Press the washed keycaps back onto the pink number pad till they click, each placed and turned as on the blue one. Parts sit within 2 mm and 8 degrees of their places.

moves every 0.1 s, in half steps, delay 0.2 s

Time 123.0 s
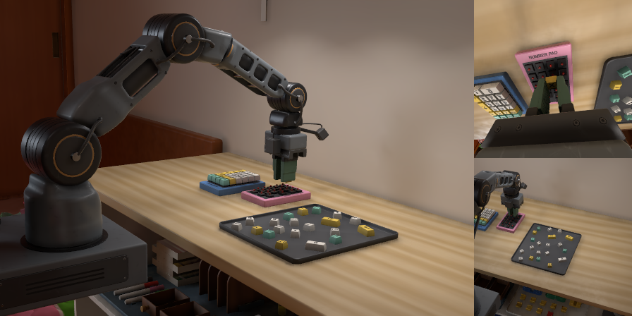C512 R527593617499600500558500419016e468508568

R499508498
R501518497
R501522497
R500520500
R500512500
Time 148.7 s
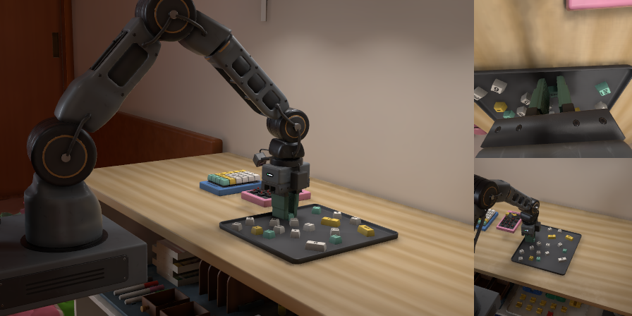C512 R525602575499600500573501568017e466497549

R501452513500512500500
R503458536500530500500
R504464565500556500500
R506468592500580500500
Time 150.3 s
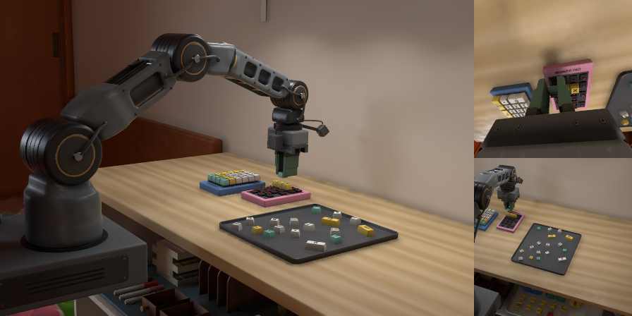C512 R530593631499600499558500419017e471518575

hold
hold
hold
R502498499
hold
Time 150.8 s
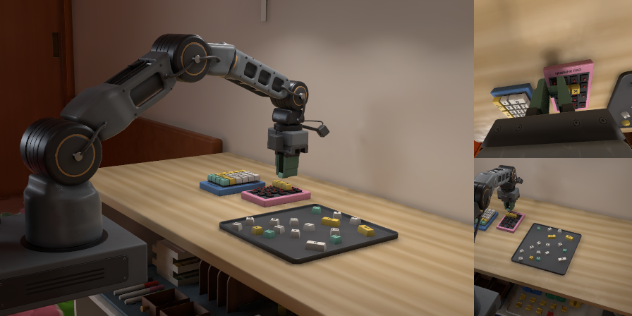C512 R530593631499600499558500419017e471518575

hold
hold
R499508498
R499516498
R499522498
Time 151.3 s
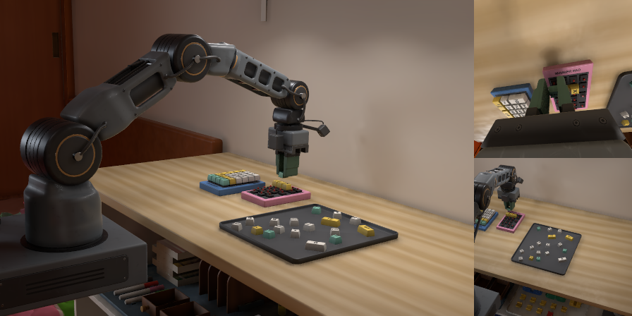C512 R530593630500600499558500419017e471518575

R500520500
R500512500
hold
hold
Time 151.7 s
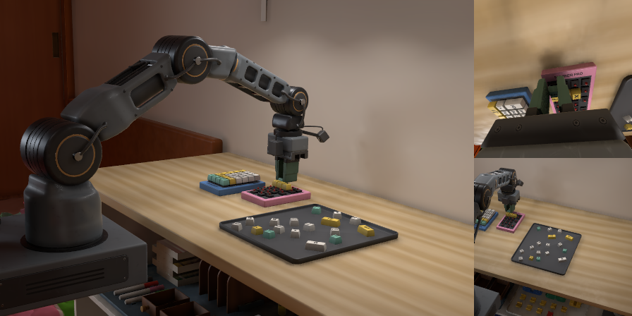C512 R530597630499600499558500419017e471519576

R500506500500500500491
R500512500500500500491
R500516500500500500491
R500520500
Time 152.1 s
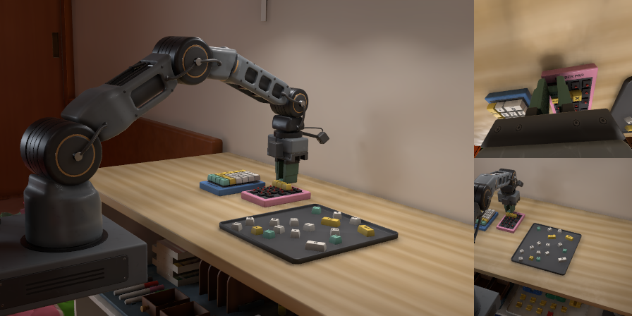C512 R530597630500600500558500419017e471519576

R500522500
R500520500
R499510498
R499502498
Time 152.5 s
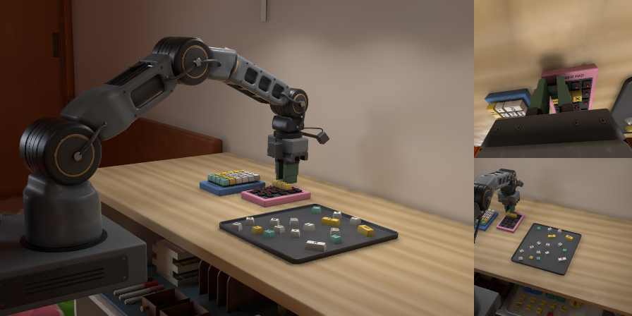C512 R530597630500600500558500419016e472520576

R499500498
hold
hold
R499500498498502501510
R499500498498502501508
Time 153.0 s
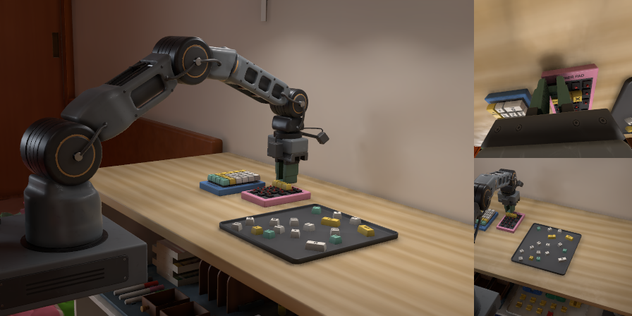C512 R530597630500600500558500419016e471519576

hold
hold
hold
hold
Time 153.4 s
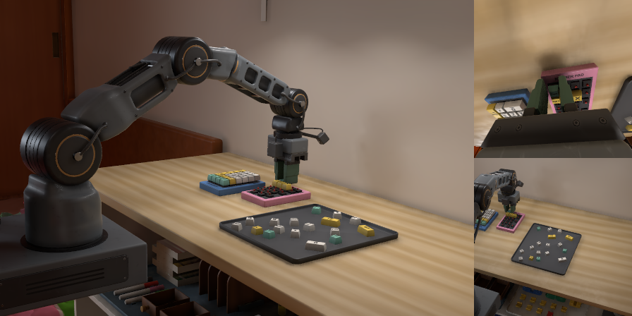C512 R530597630499600499558500418026e471519576

R501486502
R500464500
R503454486500502500500
R508464463500508500500
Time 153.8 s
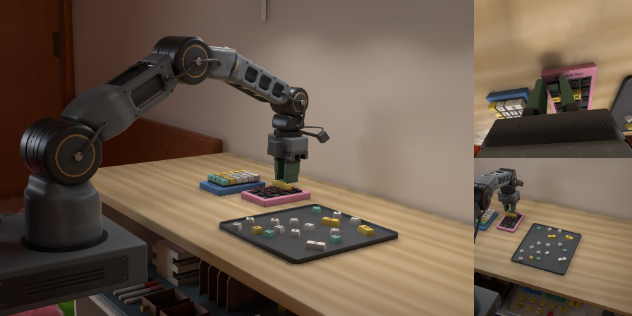C512 R530595630499600499557500418024e471519576

R515478435500514500500
R521490406500522500500
R524498388500526500500
R523500383500526500500
